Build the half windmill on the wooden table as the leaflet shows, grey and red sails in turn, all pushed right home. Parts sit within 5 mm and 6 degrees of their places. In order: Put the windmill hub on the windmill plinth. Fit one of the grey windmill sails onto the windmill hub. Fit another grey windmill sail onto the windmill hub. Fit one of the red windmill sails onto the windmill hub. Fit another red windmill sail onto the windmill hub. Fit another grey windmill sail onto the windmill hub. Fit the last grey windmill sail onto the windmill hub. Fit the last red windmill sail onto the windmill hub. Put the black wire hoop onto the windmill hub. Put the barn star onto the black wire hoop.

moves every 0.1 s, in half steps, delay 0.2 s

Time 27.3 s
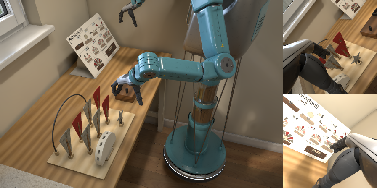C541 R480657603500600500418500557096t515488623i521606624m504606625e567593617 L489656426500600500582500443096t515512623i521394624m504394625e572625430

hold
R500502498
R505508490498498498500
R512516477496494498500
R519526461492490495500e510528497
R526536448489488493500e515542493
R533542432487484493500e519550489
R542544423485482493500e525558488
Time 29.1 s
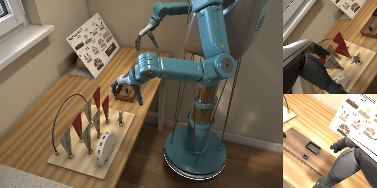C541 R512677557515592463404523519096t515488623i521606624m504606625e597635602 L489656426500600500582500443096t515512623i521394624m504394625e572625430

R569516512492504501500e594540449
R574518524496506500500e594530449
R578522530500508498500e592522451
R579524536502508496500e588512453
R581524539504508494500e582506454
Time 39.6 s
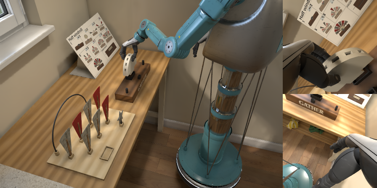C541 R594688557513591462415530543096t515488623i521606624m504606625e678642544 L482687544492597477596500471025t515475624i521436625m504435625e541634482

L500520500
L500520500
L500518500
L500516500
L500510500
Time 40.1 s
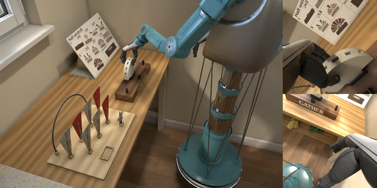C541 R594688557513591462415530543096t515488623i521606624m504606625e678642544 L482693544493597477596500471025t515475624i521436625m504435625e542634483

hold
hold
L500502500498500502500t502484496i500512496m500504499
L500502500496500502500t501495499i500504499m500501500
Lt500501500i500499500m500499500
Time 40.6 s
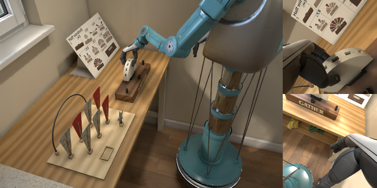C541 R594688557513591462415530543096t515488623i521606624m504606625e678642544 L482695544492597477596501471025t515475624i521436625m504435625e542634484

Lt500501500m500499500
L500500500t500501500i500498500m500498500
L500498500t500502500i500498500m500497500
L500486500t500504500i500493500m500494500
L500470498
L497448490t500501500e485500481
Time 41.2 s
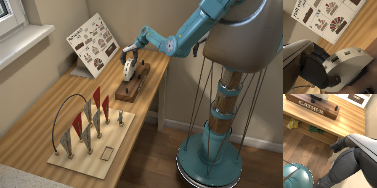C541 R594688557513591462415530543096t515488623i521606624m504606625e678642544 L482694544492597476596501471031t515478624i521433625m504432625e542634484

L495432478498500500500e478498469
L487438453496498502500m500499500e479500451
L481452427494496506500
L480468411493496509500
L482476407493496511500
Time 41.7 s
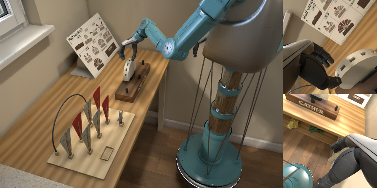C541 R594688557513591462415530543096t515488623i521606624m504606625e678642544 L479679535489596474596503472038t515480624i521427625m504427625e538634473

L482486415493496509500
L485492429
L491496450496498502500
L494498470
L497498486
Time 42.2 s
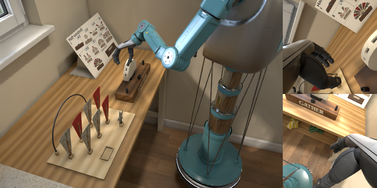C541 R594688557513591462415530543096t515488623i521606624m504606625e678642544 L475675515485594469596507474038t515480624i521427625m504427625e537634456

L500500496
hold
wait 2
R500504500
R500510500e500510500 Le494506496
R500516500e500518500 L500498500e492514497
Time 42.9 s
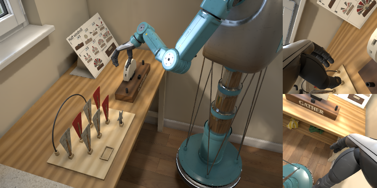C541 R594688557513591462415530543096t515488623i521606624m504606625e678642544 L475675513484593468596508474038t515480624i521427625m504427625e537634455

R500520500e500522500 Le494520498
R500524500e500524500 Le494522498
R500528500e500528500 Le492524499
R500532500e500534500 Le490528501
R500536500e500536500 Le488532501
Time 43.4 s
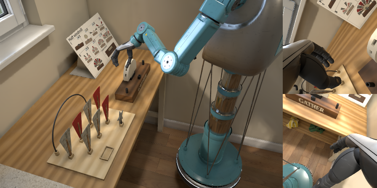C541 R594695557513591462415530543096t515488623i521606624m504606625e678648544 L475675513484593468596508474038t515480624i521427625m504427625e536639455

R500540500e500540500 Le488534503
R500542500e500540500 Le486534503
R500542500e500540500 Le486534505
R500542500e500540502 Le486534505
R500544500e500540502 L498498502500500500500e486534507
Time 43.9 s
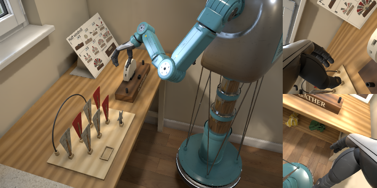C541 R594704557513591462415530543096t515488623i521606624m504606625e678659544 L475675513484594468596508474038t515480624i521427625m504427625e532648455

R500544500e500540500 Le484534507
R500544500e500540500 L500500500e484534507
R500542500e500540500 Le484534507
R500540500e500540500 Le483534509
R500536500e500542500 Le483534511
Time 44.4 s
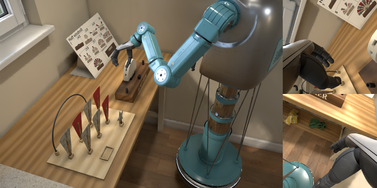C541 R594716557513591462415530543096t515488623i521606624m504606625e678669545 L475675513484594469596508474038t515480624i521427625m504427625e528657457

R500534500e498540500 Le483532511
R500530500e500534500 Le485526511
R500526500e500526502 L500502500e487520509
R500522500e500520502 Le490516507
R500518500e500516500 L500502500
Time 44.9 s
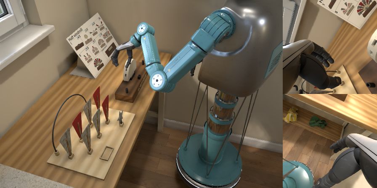C541 R594725557513591462415530543096t515488623i521606624m504606625e678679545 L475675513484594469596508474038t515480624i521427625m504427625e524665460

R498512500e498510500
Re500506500
R500502500
hold
hold
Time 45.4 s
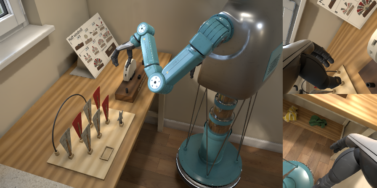C541 R594728557513591462415530543096t515488623i521606624m504606625e678681545 L475675513484594468596508474038t515480624i521427625m504427625e523667461

hold
L495500484498500500500t500495500i500505500m500505500
L490498465496500502500
L482496437494500502500t500495500i500505500m500505500
L474494413492500503500t500496500i500504500m500504500
L471490400492500503500t500499500i500501500m500501500
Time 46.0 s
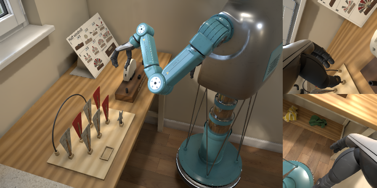C541 R594729557513591462415530543096t515488623i521606624m504606625e678681545 L473674508483593467596508474030t515476624i521431625m504431625e523666454

L469488396494500502500t501496499i500503499m500502499
L469488394496500500500t500499500i500501500m500501500
L469490394496500500500t500497500i500502500m500501500
L469490394t501492498i500505499m500503499
L467490396t500500501i500499500m500501500
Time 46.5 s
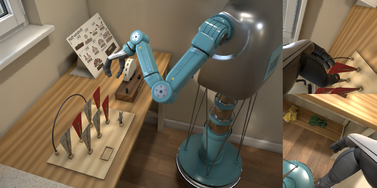C541 R594729557513591462415530543096t515488623i521606624m504606625e678681545 L465672480482591462596508474023t515472624i521435625m504434625e528660432

L467490394t500502501i500498501
L467494394i500497501m500499501
L467500394498500502500
L467504396496500502500
L467506396494500502500
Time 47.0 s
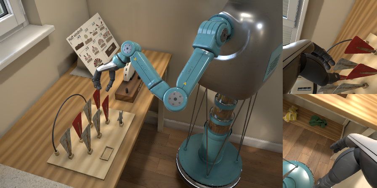C541 R594729557513591462415530543096t515488623i521606624m504606625e678681545 L456669452482590462596508473022t515471625i521435626m504435625e538657419

L467508396492498503500
L469514398492498503500
L470518402492500503500
L472526414492500503500
L477532429494500502500
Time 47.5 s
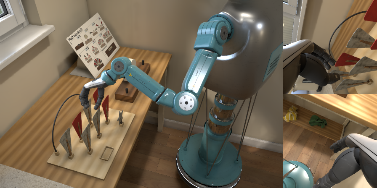C541 R594729557513591462415530543096t515488623i521606624m504606625e678681545 L447672424480588457596508473022t515472625i521435626m504435625e543655414

L487532457
L495526482
L500516496
hold
hold
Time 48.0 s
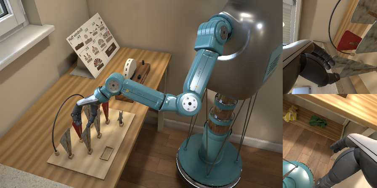C541 R594729557513591462415530543096t515488623i521606624m504606625e678681545 L443679411479586454596509473022t515472625i521435626m504435625e545656414

hold
R500502500
R500506500 L500498500
R500512500e500512504 Le498502494
R500518500e503520508 Le495508492
R500522500e503524508 Le494514494
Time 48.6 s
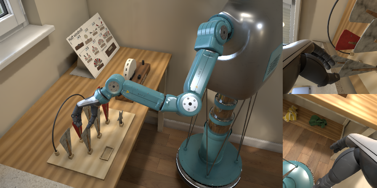C541 R594730557513591462415530543096t515488623i521606624m504606625e678682545 L443679411479586454596509473022t515472625i521435626m504435625e544656413

R500526500e502526506 Le492518497
R500532500e500530504 L500498500e492522497
R500536500e500534504 Le490524497
R500538500e500536506 Le490524497
R500540500e502538506 Le488526499
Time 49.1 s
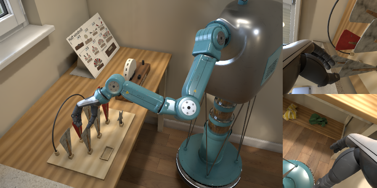C541 R594738557513591462415530543096t515488623i521606624m504606625e679690547 L443679411479586454596509473022t515472625i521435626m504435625e543661412

R500542500e500538506 Le488528499
R500544500e500538504 Le486526499
R500544500e500538504 Le486526499
R500542500e500538504 Le486526501
R500540500e500538504 Le486526501
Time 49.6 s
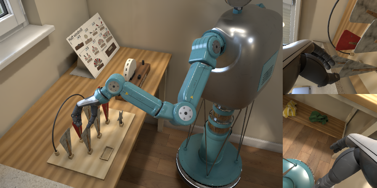C541 R594749557513591462415530543096t515488623i521606624m504606625e679700548 L443679411479586454596509473022t515472625i521435626m504435625e539668412

R500538500e500538504 Le484526501
R502534500e500534504 Le486524503
R502530500e500528504 L498500500e488520503
R500526500e500522504 Le490516503
R500520500e500518504 L500502500e492514503
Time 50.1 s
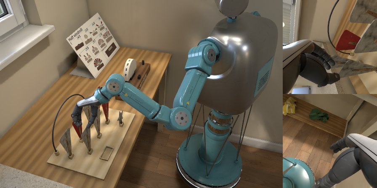C541 R594759557513591462415530543096t515488623i521606624m504606625e679709549 L443679411479586454596509473022t515472625i521435626m504435625e536675412

R498514500e500514504 L500502500e496510500
R500510500e500508504 Le498506500
hold
hold
R500500500
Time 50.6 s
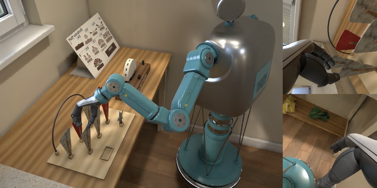C541 R594762557513591462415530543096t515488623i521606624m504606625e680712550 L443679411479586454596509473022t515472625i521435626m504435625e534677412

E496488
E486461
E475430
E467407
E465403
E471421
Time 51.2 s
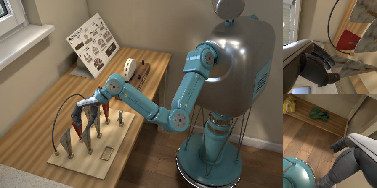C541 R594762557513591462415530543096t515488623i521606624m504606625e680712550 L443679411479586454596509473022t515472625i521435626m504435625e534677412

E483452
hold
hold
hold
hold
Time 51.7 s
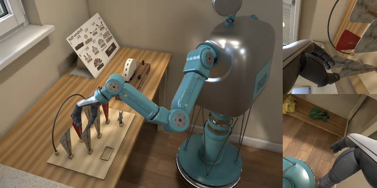C541 R594762557513591462415530543096t515488623i521606624m504606625e680712550 L443679411479586454596509473022t515472625i521435626m504435625e534677412

hold
hold
L502512501t500495500i500505500m500504500
L502526501t500494500i500506500m500505500
L502540501t500494500i500506500m500506500
L502546500t500495500i500506500m500506500
